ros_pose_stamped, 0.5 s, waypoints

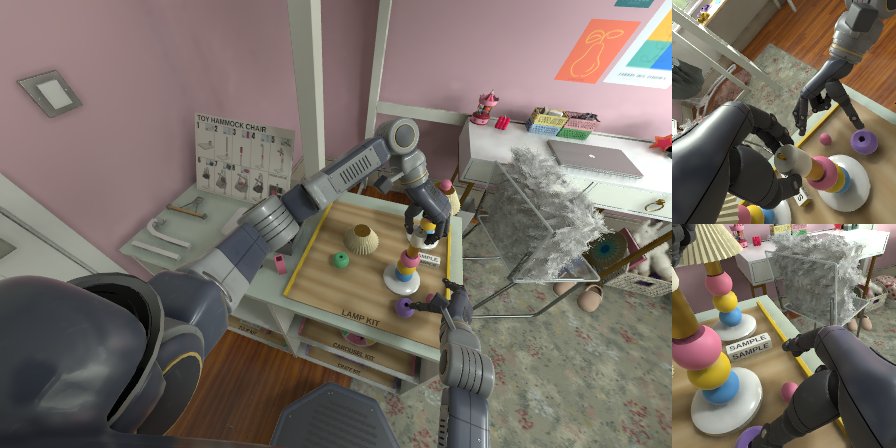R 432 -122 89, 50 45 -74, 73 -67 9, 96, tips 15 -12 123, 24 104 125, 6 106 125, -10 40 66, -22 39 60. L 498 -47 234, -1 0 -100, 26 97 0, 27, tips 15 -26 124, 23 -69 125, 6 -66 125, -10 -40 58, -21 -40 53. Base. Camera 95 37 678, 63 20 -75, 31 -95 1
right_pose: {position: {x: 0.4321, y: -0.1220, z: 0.0893}, orientation: {x: -0.847, y: -0.390, z: -0.346, w: 0.105}}
right_gripper: {position: 0.0960}
right_thumb: {thumb_x: 0.0147, thumb_y: -0.0123, thumb_z: 0.1230}
right_index: {index_x: 0.0237, index_y: 0.1037, index_z: 0.1250}
right_middle: {middle_x: 0.0061, middle_y: 0.1063, middle_z: 0.1254}
right_ring: {ring_x: -0.0098, ring_y: 0.0401, ring_z: 0.0657}
right_little: {little_x: -0.0216, little_y: 0.0389, little_z: 0.0598}
left_pose: {position: {x: 0.4982, y: -0.0475, z: 0.2339}, orientation: {x: -0.129, y: -0.992, z: 0.001, w: 0.003}}
left_gripper: {position: 0.0271}
left_thumb: {thumb_x: 0.0151, thumb_y: -0.0255, thumb_z: 0.1239}
left_index: {index_x: 0.0232, index_y: -0.0690, index_z: 0.1254}
left_middle: {middle_x: 0.0062, middle_y: -0.0661, middle_z: 0.1246}
left_ring: {ring_x: -0.0097, ring_y: -0.0401, ring_z: 0.0584}
left_little: {little_x: -0.0214, little_y: -0.0402, little_z: 0.0534}
base: {forward: 0.0000, left: 0.0000, turn_left: 0.000}

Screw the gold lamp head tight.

right_pose: {position: {x: 0.4322, y: -0.1218, z: 0.0894}, orientation: {x: -0.846, y: -0.390, z: -0.347, w: 0.105}}
right_gripper: {position: 0.0959}
right_thumb: {thumb_x: 0.0148, thumb_y: -0.0123, thumb_z: 0.1230}
right_index: {index_x: 0.0241, index_y: 0.1053, index_z: 0.1249}
right_middle: {middle_x: 0.0062, middle_y: 0.1065, middle_z: 0.1254}
right_ring: {ring_x: -0.0103, ring_y: 0.0404, ring_z: 0.0656}
right_little: {little_x: -0.0217, little_y: 0.0390, little_z: 0.0595}
left_pose: {position: {x: 0.4980, y: -0.0472, z: 0.2334}, orientation: {x: -0.111, y: -0.994, z: 0.003, w: 0.003}}
left_gripper: {position: 0.0329}
left_thumb: {thumb_x: 0.0157, thumb_y: -0.0215, thumb_z: 0.1243}
left_index: {index_x: 0.0234, index_y: -0.0726, index_z: 0.1258}
left_middle: {middle_x: 0.0061, middle_y: -0.0700, middle_z: 0.1251}
left_ring: {ring_x: -0.0096, ring_y: -0.0396, ring_z: 0.0585}
left_little: {little_x: -0.0215, little_y: -0.0396, little_z: 0.0537}
base: {forward: -0.0002, left: 0.0002, turn_left: 0.000}
